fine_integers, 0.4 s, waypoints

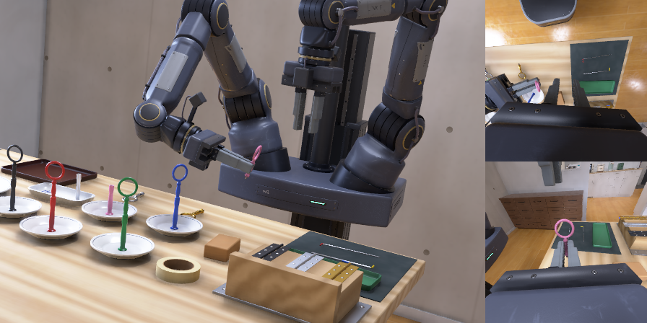R 511 -19 933, -11 96 -26, 99 12 0, 6. L 483 83 1031, 0 0 -100, 26 97 0, 25. Camera 1753 424 1223, -92 -34 -21, -36 92 12
51055,-1867,93302,-12984,-14638,-10041,612,48285,8276,103134,-4068,-31144,-10,2493

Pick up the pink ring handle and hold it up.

51409,-1784,94572,-13711,-11155,-13565,18,51187,378,103077,-4086,-31173,-3,2493
